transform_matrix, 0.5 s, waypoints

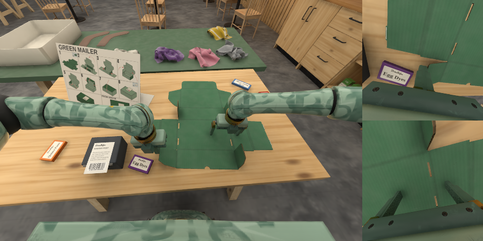R 473 -199 15, 8 0 -100, -3 -100 0, 110. L 375 96 41, 0 -12 -99, -2 -99 12, 0. Base. Head 0 53. Camera 160 0 531, 60 0 -80, 0 -100 0
right matrix: 0.997 -0.027 0.075 0.473 -0.027 -1.000 -0.002 -0.199 0.075 0.000 -0.997 0.015; gripper: 0.110
left matrix: 1.000 -0.022 -0.003 0.375 -0.022 -0.992 -0.125 0.096 0.000 0.125 -0.992 0.041; gripper: 0.000
base: 0.000 0.000 0.000
head: -0.001 0.932

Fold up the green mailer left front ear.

right matrix: 0.996 -0.022 0.082 0.474 -0.022 -1.000 -0.001 -0.199 0.082 -0.001 -0.997 0.008
left matrix: 1.000 -0.022 -0.003 0.375 -0.022 -0.970 -0.242 0.050 0.002 0.242 -0.970 0.070
base: 0.000 0.000 -0.001
head: -0.003 0.930
